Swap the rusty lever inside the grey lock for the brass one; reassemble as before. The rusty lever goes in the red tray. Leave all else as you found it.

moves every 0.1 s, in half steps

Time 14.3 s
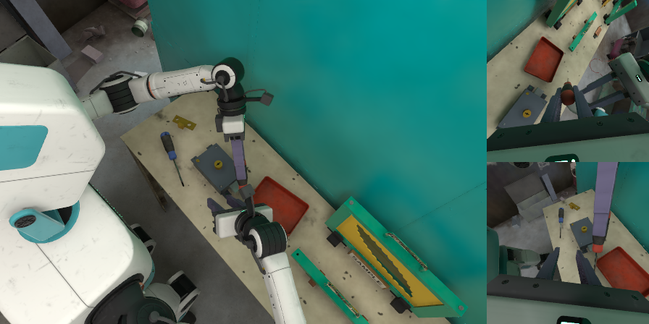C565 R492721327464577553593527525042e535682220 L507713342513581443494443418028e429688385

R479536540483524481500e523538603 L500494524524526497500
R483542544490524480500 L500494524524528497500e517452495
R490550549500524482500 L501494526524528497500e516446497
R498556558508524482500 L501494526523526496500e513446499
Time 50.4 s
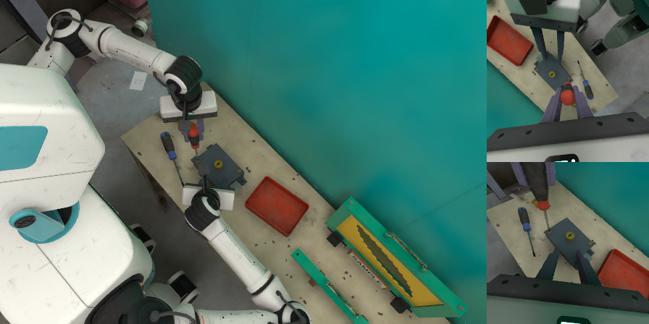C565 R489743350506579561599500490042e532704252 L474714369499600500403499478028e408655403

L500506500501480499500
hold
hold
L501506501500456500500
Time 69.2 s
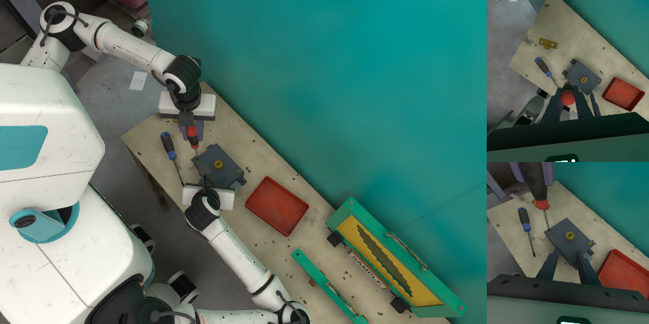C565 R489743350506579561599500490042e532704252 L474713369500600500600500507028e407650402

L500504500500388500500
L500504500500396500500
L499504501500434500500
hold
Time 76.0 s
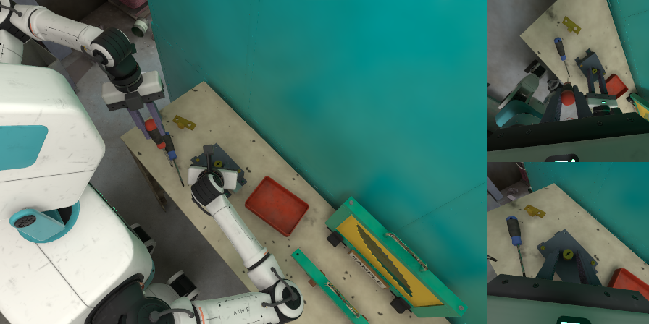C565 R491750366506579561599500490042e528707263 L450704365517597480596488524028e372654409

R500500500500500500460
R500500500500500500460
R500500500500500500460
hold
hold
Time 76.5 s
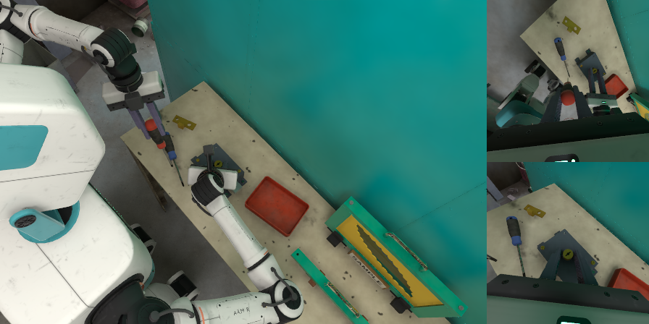C565 R491750366506579561599500490025e528707263 L450703365517597481596488524028e372654409

R500500500500500500475
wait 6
R500498500
R500496500
R500492500
R500488500
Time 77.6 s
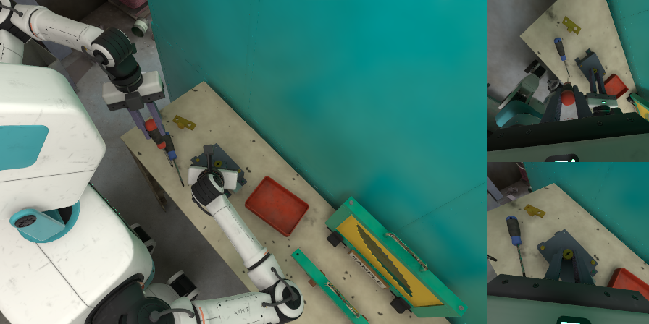C565 R491749366506579561599500490024e529707264 L450704365517597481596488524028e372654409

hold
R500492500
hold
R500494500
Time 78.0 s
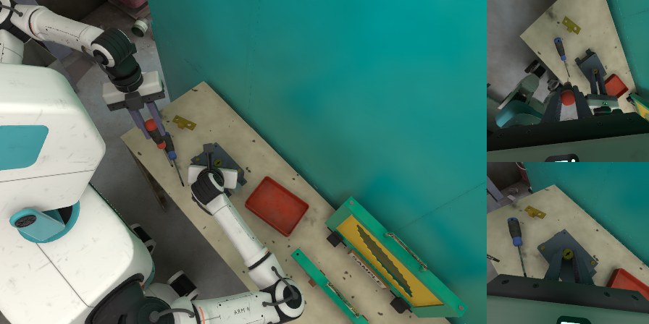C565 R491748366506579561599500490024e529707264 L450703365517597481596488524028e372654409

hold
hold
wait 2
R500496500
R500494500
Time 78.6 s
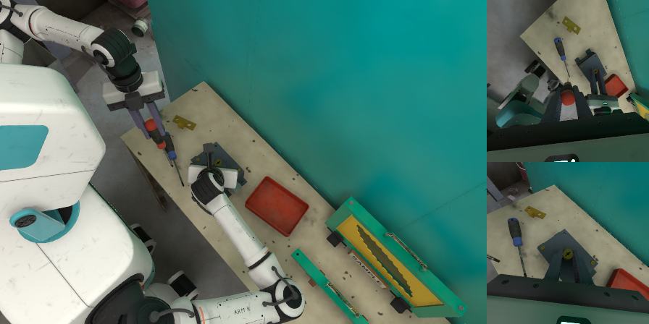C565 R491747366506579561599500490024e529706264 L450704365517597481596488524028e372654409

R501490501
R503486503
R509484510
R519486518
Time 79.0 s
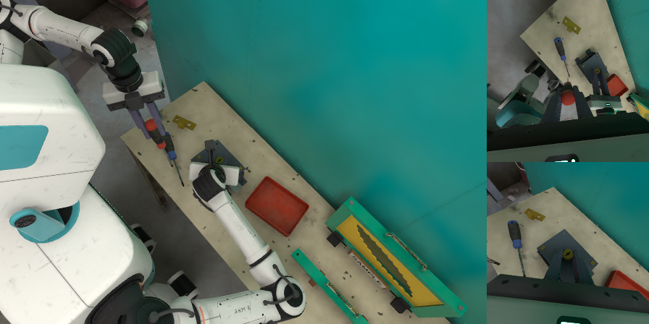C565 R492745368506579561599500490024e529705265 L450703365517597481596488524028e372654409

R531488529
R538490536
R546494545
R550496549
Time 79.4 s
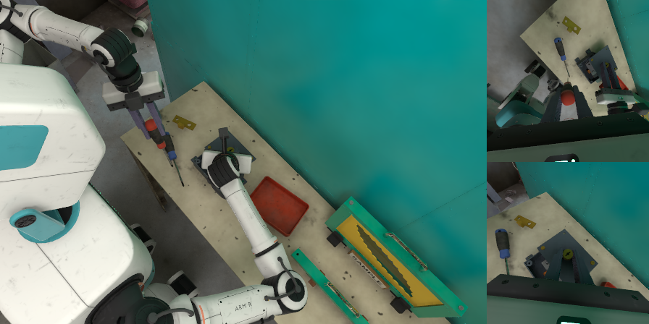C565 R501744376506579561599500490024e530703268 L450704365517597481596488524028e372654409

R549504545
R540510539
R531516529
R523524520
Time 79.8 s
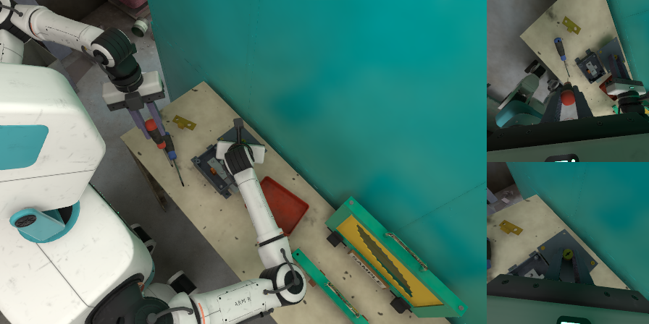C565 R509746384506579561599500490024e529702272 L450704365517597481596488524028e372654409

R512532511e497504503
R504534504
R501528501
R500524500
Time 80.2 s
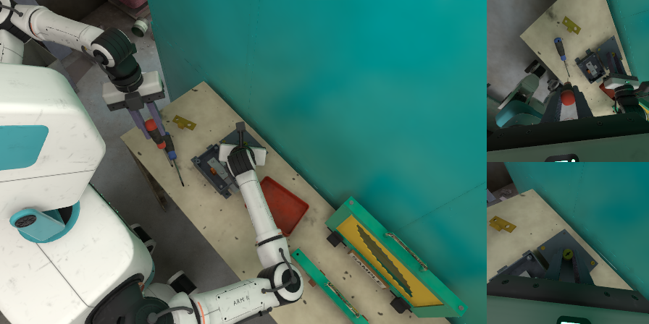C565 R511754386506579561599500490024e528704272 L450704365517597481596488524028e372654409

R501518499
R499514499
R500510497
R499506499
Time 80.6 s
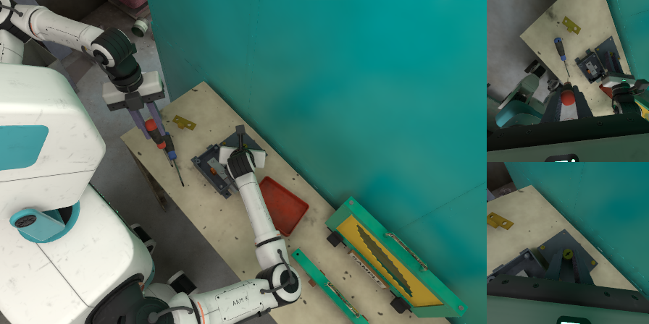C565 R511757385506579561599500490024e527705272 L450704365517597481596488524028e372654409

R500504500
R500502500
R500500500
R500502500500500500518
hold
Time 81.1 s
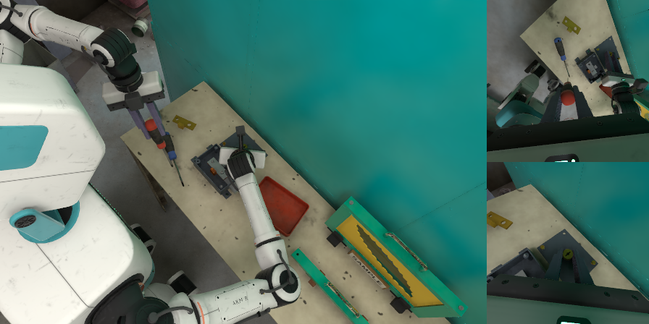C565 R511758386506579561599500490024e527705272 L450703365517597481596488524028e372654409

hold
hold
hold
hold
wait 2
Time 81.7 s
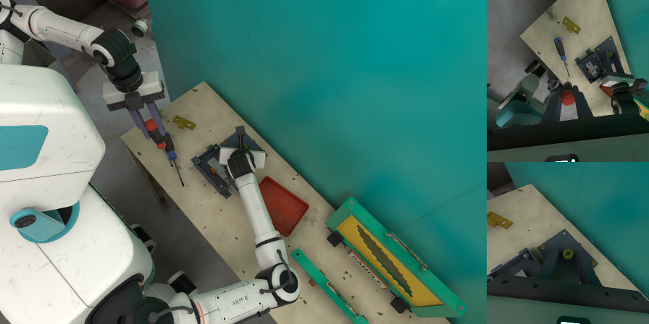C565 R511758386506579561599500490042e527706272 L450704365517597481596488524028e372654409

R500494500
R500484500
R499470499500498500500
R496464496500494500478
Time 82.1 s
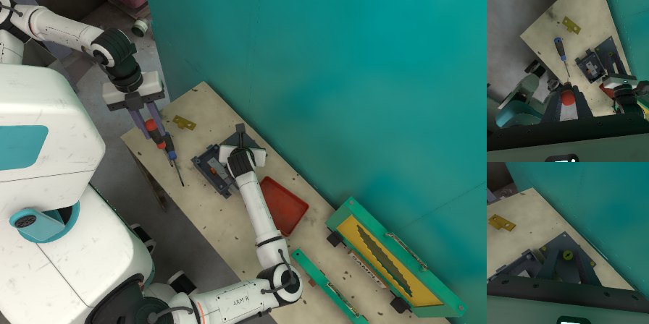C565 R510755385506579561600500490042e528704272 L450704365517597481596488524028e372654409

R490466492501486501500
R484474488504478502500
R480480483504472502500
R474486480504468502500
